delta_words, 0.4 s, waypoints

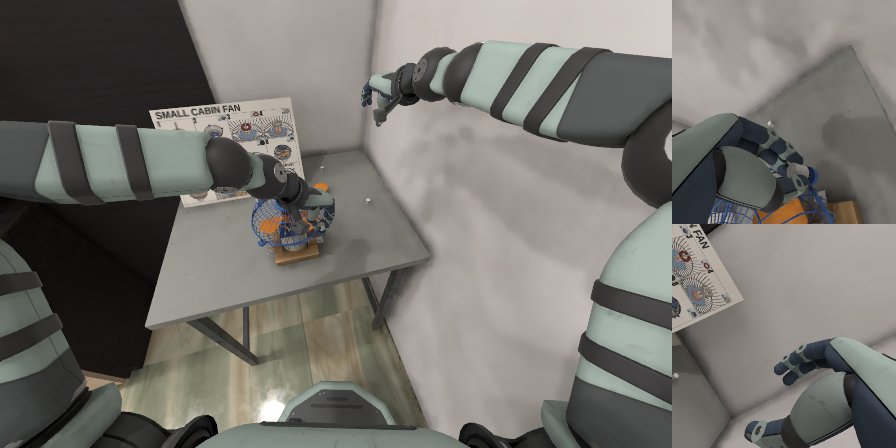R 88 221 550, -8 88 46, -42 -45 79, 48, tips 13 8 105, 20 69 105, 5 69 105, -9 34 55. L -34 391 345, 0 100 0, -73 0 -68, 5, tips 13 -29 104, 20 -48 105, 5 -45 105, -9 -36 46. Base. Camera 542, 0 75 66, 100 0 0

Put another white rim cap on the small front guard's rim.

R right 0 open 1t500499500i500500500m500500500r500500500 L down 5 tipaway 0 close 5t501488496i499507498m499507497r500500500 B500500500
